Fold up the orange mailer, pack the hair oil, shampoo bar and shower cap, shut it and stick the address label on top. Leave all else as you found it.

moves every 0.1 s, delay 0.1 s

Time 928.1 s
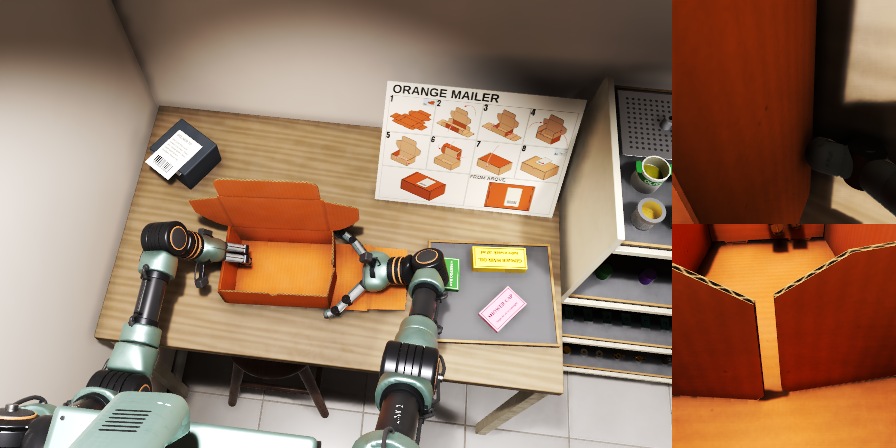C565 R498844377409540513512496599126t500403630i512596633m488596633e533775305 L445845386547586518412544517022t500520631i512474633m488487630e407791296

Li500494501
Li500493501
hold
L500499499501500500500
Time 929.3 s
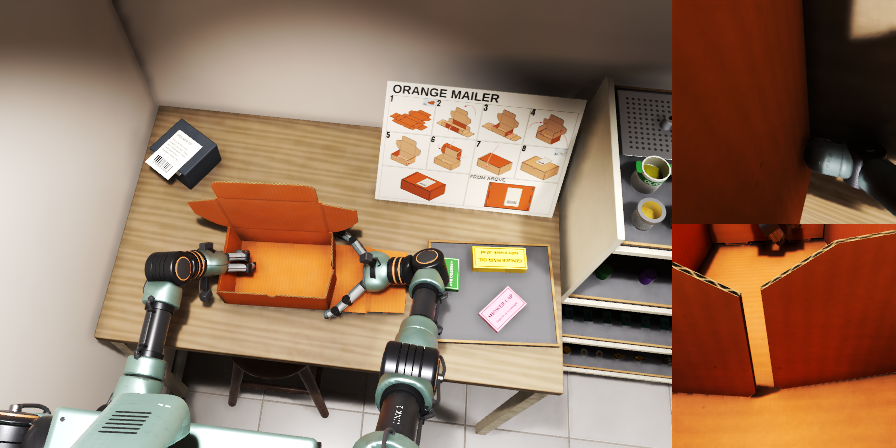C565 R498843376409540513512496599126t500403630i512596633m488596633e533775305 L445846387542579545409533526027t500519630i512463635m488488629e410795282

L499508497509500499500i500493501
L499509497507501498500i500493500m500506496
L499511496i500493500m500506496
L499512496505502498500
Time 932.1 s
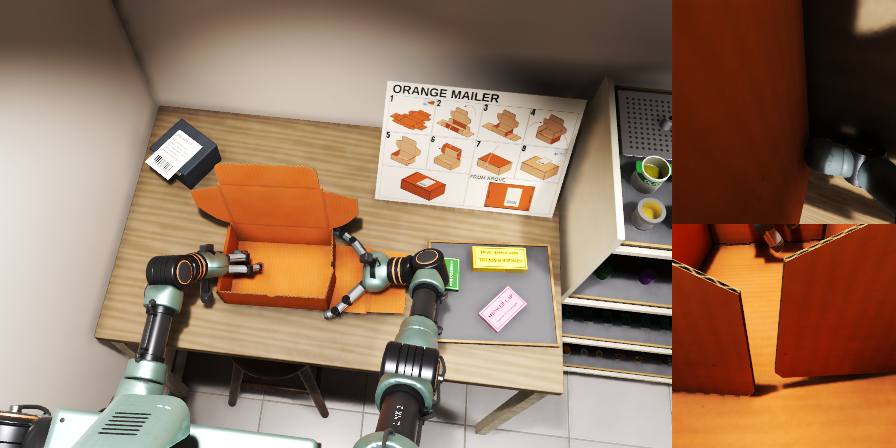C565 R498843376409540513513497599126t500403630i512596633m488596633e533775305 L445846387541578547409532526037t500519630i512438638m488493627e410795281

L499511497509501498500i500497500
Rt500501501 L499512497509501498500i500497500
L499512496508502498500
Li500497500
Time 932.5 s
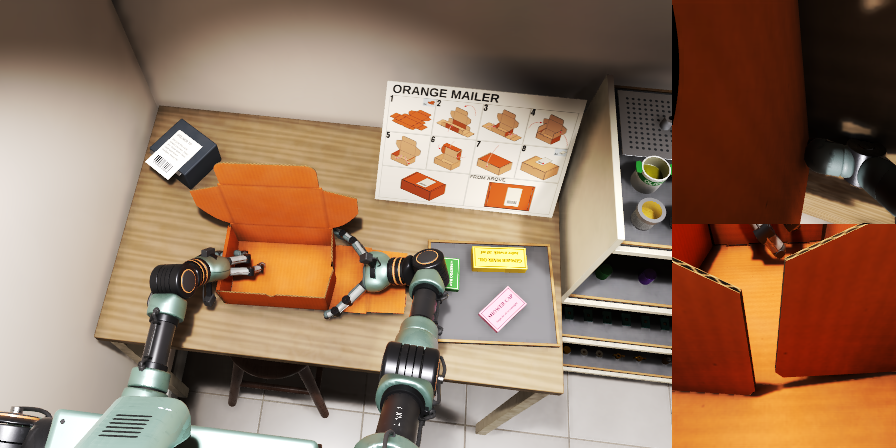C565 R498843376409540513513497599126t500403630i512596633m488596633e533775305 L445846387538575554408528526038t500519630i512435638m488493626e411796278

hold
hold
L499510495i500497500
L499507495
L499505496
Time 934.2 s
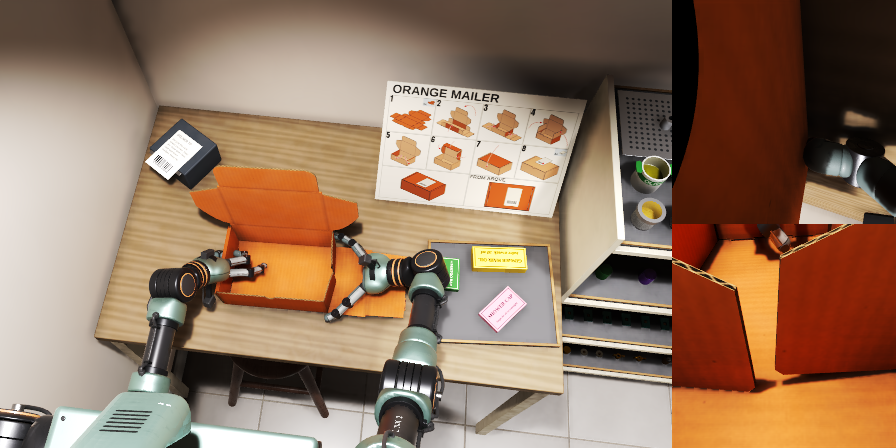C565 R499842374411544512512497599126t500402630i512591635m488597632e533781299 L445845387539573556408528528040t500518630i512430639m488493626e411796275

R495488497499499496500t500508506i500498501m500495503
R498495499500499499500t500510507i500497502m500494504
Rt500504503i500499501m500496502 Li500497500
Rt500498499i500499501m500497502
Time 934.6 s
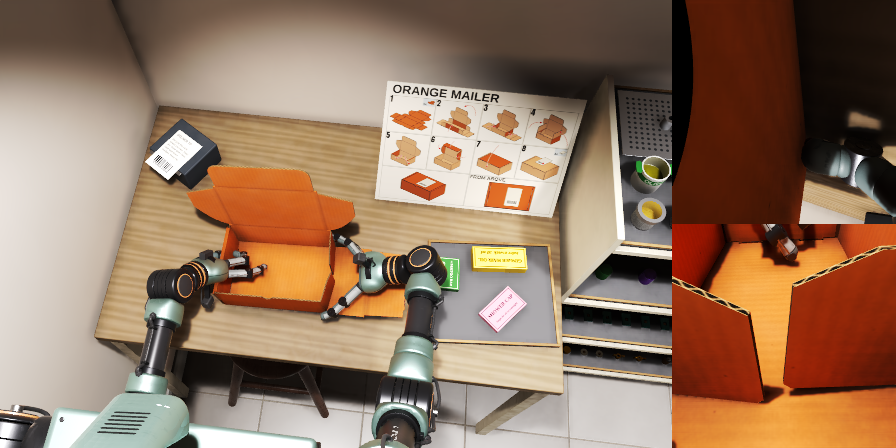C565 R497839373413548510510497599126t500409635i512588637m488592636e531785293 L445845387541572556409528529041t500518630i512427639m488493626e410796275

Rt500499500i500502500m500497502 Li500497500m500503498
Rt500503502i500499501m500495503
R499499499t500508504i500496502m500494503
Rt500504503i500499500m500499500
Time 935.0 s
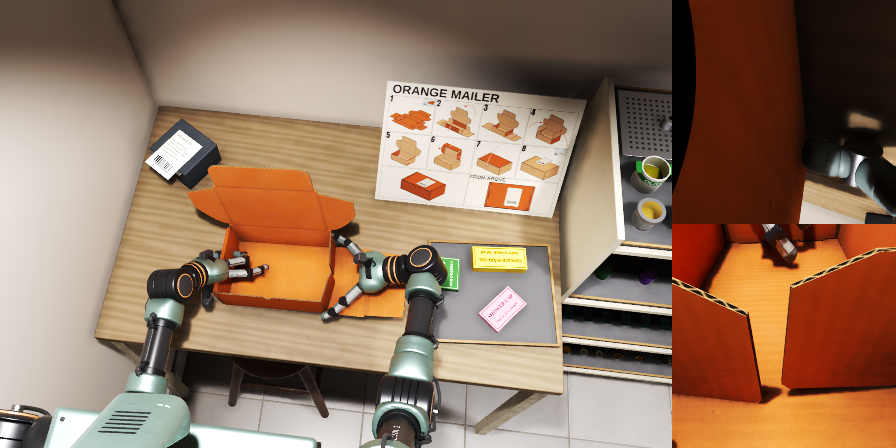C565 R497838373413548510510497599126t500408635i512588638m488587638e532785293 L445845387541572556409529529043t500518630i512424639m488493626e410796275

Rt500503502m500502499
Rt500503502
hold
Rt500503502
R498499500500501499500t500501500i500497502m500497502 Li500497500
R495494499500502497500t500502502i500499501
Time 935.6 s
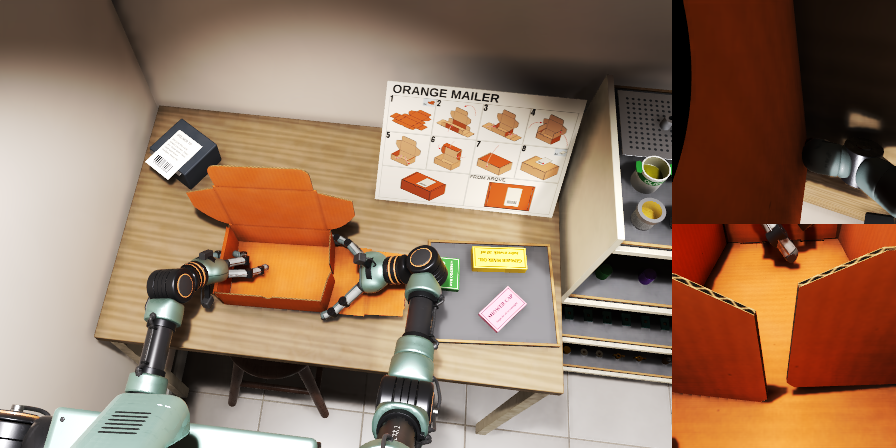C565 R497838373413548510510497599126t500410636i512588638m488588638e532785293 L445845387541572556409528529043t500518630i512424639m488493626e410796275

R492490498500503496500t500506503i500497501m500496502
R494492498500502497500t500509505i500495502m500495502 Li500497499
Ri500494503 Li500497499
R497499499500501500500 Li500497499
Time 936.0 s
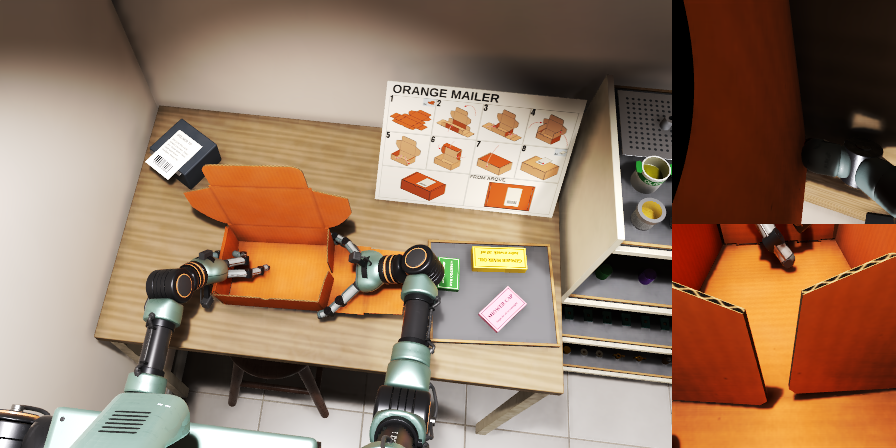C565 R496836372416552512512496599126t500410635i512587638m488585640e530787289 L445845387541572556409529530044t500518630i512420638m488493626e410796275

hold
Ri500494503
Rm500498501
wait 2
R498503500501501502500 L501500498
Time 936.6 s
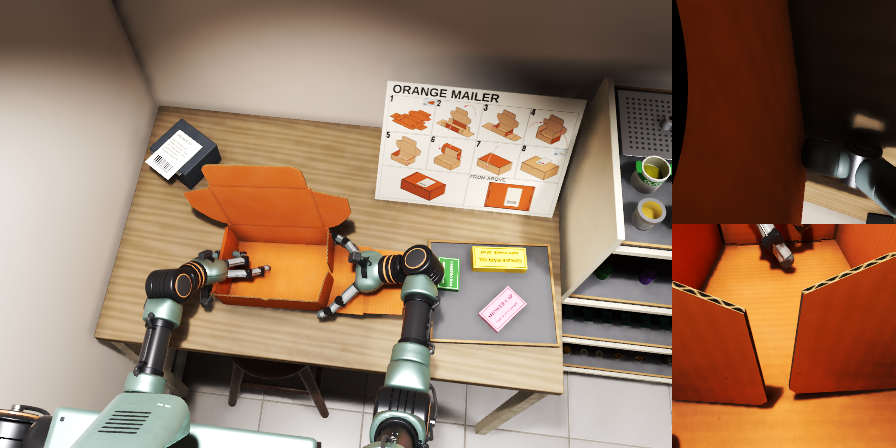C565 R496836372416552512512497599126t500410636i512587638m488584640e530788289 L445845387542572556409529530045t500517630i512417638m488493626e410796275

R498507500501501503500 L501498498
R499509499501501504500 L501497499
R499509499501501505500 L501497499i500498499
R500510499500501504500
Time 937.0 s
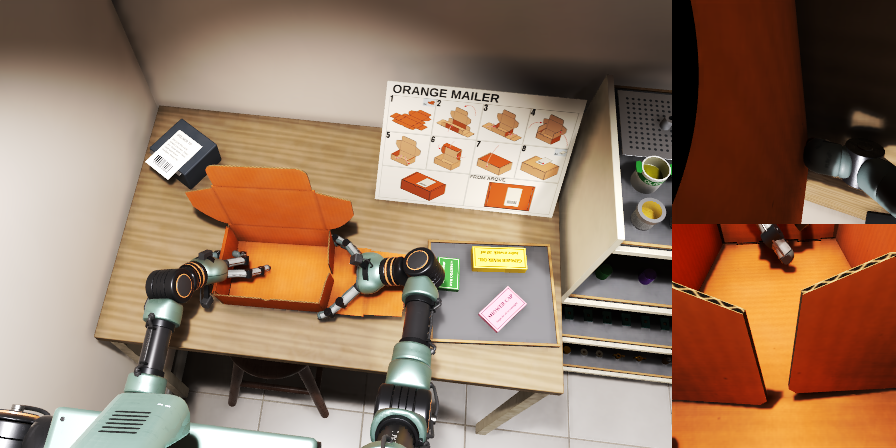C565 R496838372414549513513496599126t500410635i512587638m488584640e531787290 L445845387541572556409529530046t500519630i512417638m488493626e410796275

R500510499500500504500
R500510499500500504500 Li500498499
R501510499500501504500
Rt500507504i500493504
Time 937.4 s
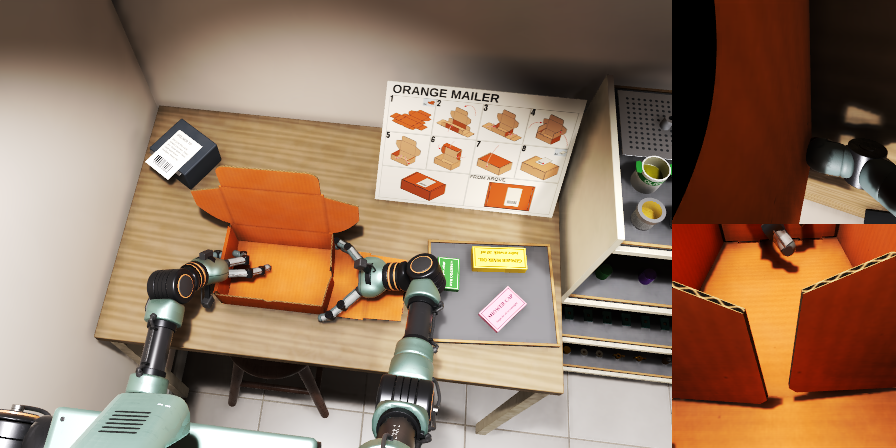C565 R496843372411543513513496599126t500410636i512587638m488584640e532784294 L445845387540572557409528529048t500520631i512417637m488493626e411796275

hold
R500499499500500500500
R500500499
hold
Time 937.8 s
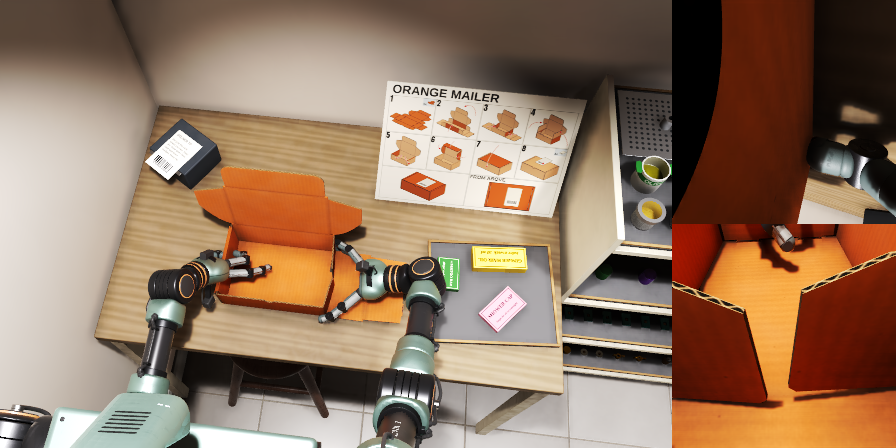C565 R497844372410541514513496599126t500410636i512587638m488584640e532783296 L445845387539572557408527529048t500520631i512417637m488493626e411796275

hold
L499498499500502494500
L499498499500502491500
L499498499500502490500
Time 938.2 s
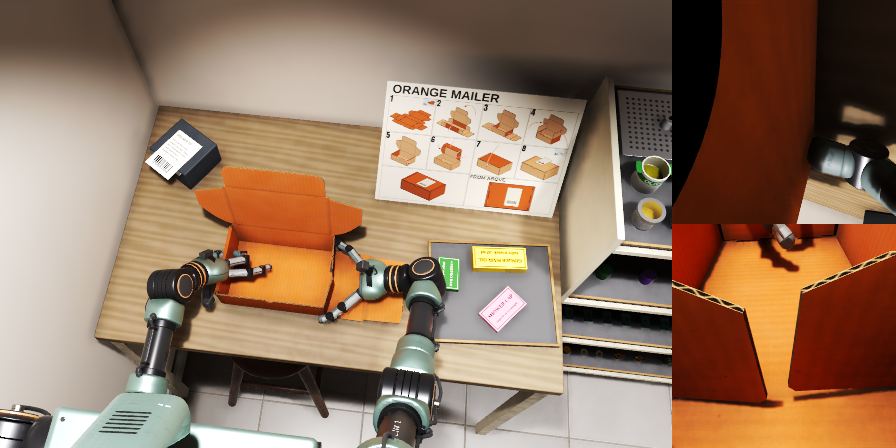C565 R497844372410541514514496599126t500410636i512586638m488584640e532783296 L445844387542571556409531528049t500521631i512416637m488493627e411796275

L498499498500502490500i500498500
L498501499500503492500
R500500499 L498503499i500498499
L498505498i500497499
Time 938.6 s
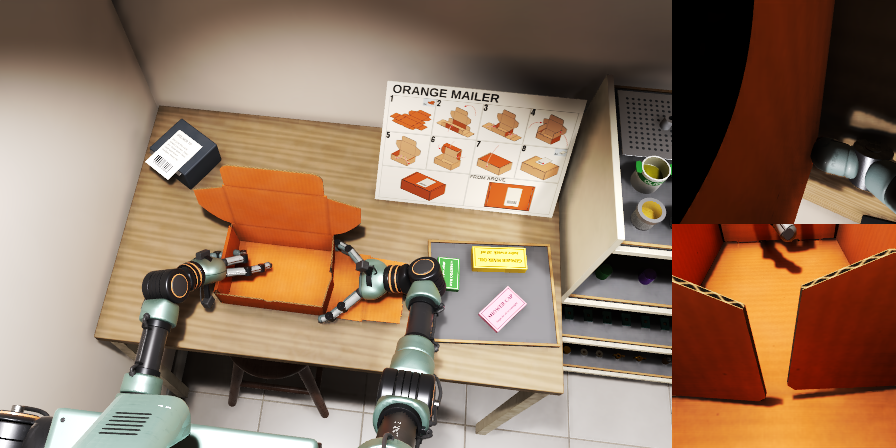C565 R496844372410541514514497599126t500410636i512586638m488583640e532783296 L445844387546569556411537527053t500523631i512414637m488492627e408796275

L499507498t500494498
L499509498t500495498
L499510498
L498512498
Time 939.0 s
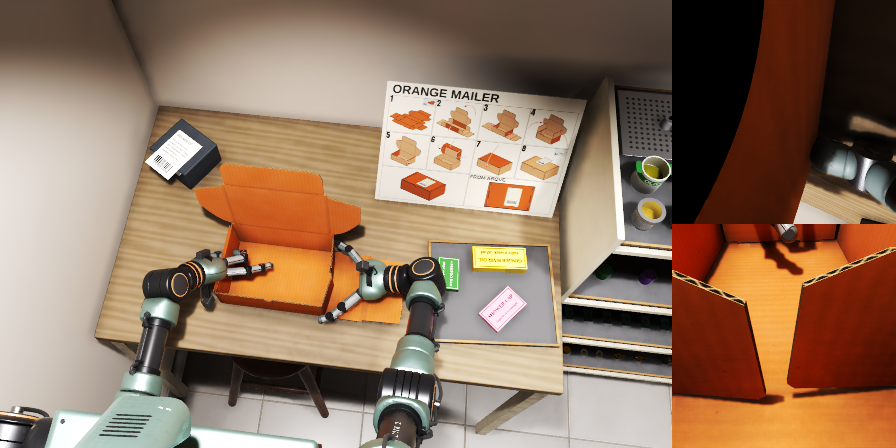C565 R497844372410541514514497599126t500410636i512586638m488583640e532783296 L445845387546570556411538526053t500522631i512411636m488492627e408796276

L498513497
L499513497
Rm500500501 L499513497t500496499i500498499
L499513497503504495500
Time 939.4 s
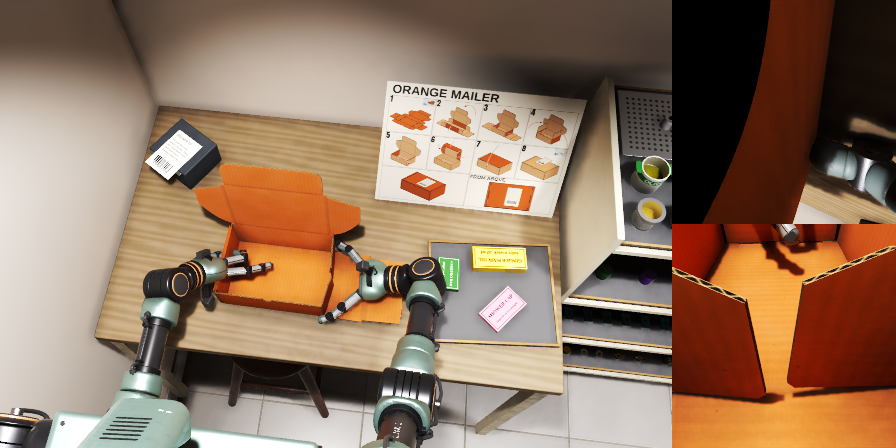C565 R497844372410541514513497599126t500410636i512586638m488583640e532782297 L445845387545570556411537526053t500522630i512411636m488493626e408796277

Li500498499
Li500498499
Li500498499
L498512497503506497500i500498499
L498506497500509502500
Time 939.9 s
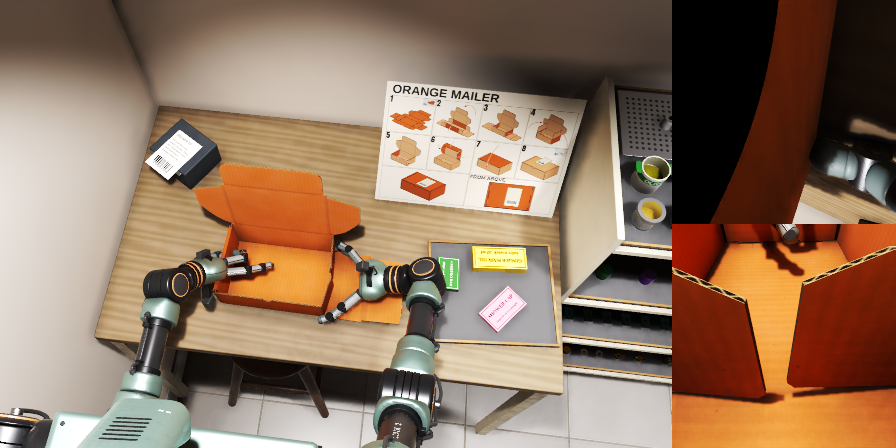C565 R497844372410541514514497599126t500410636i512586638m488584640e532783296 L445845387545570556411538525054t500522630i512409635m488493626e408796277

L498501497497512506500
L498498499493511504500
L498498500488506501500i500498499
L498498499485503499500
